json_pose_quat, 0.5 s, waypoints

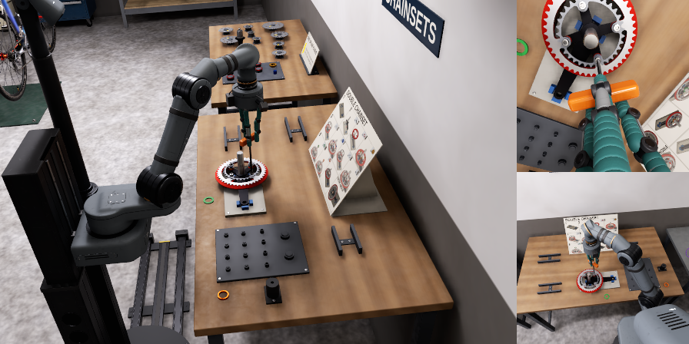R 496 303 196, -1 0 -100, 29 96 0, 27. Base. Camera 455 -1169 1070, 3 82 -57, 100 -8 -5
{"arm": {"position": [0.496, 0.303, 0.196], "rotation": [0.003, -0.146, -0.989, 0.000], "gripper": 0.027}, "base": [0.000, 0.000, 0.000]}

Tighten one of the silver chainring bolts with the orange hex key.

{"arm": {"position": [0.497, 0.303, 0.192], "gripper": 0.000}}
